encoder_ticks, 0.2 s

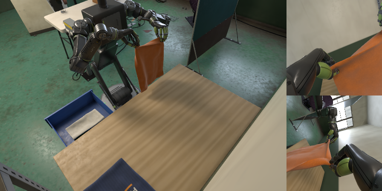R joints 69 39 -29 104 98 -77 -52, 490 -103 1249, 53 36 -77, -21 93 29, 0, tips 16 36 124, 22 51 126, 4 46 125, -13 47 122, -27 49 109. L joints 54 46 -42 136 24 -75 69, 498 115 1183, 56 -35 -75, -80 -2 -60, 0, tips 16 -37 125, 21 -52 126, 4 -51 126, -12 -47 122, -28 -49 109. Torso joints 476. Base. Camera 1214 -682 1849, -50 42 -76, 68 73 -5
2829,2492,1722,3235,3165,1177,1459,0,16,36,124,22,51,126,4,46,125,-13,47,122,-27,49,109,2668,2571,1573,3596,2316,1192,2835,0,16,-37,125,21,-52,126,4,-51,126,-12,-47,122,-28,-49,109,476,0,0,2048

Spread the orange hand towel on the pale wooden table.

2815,2508,1720,3256,3132,1196,1490,0,19,68,108,19,29,116,5,38,120,-13,48,122,-27,49,109,2703,2552,1553,3604,2293,1135,2814,0,20,-74,106,19,-29,116,5,-40,120,-12,-46,122,-28,-49,109,476,0,0,2048
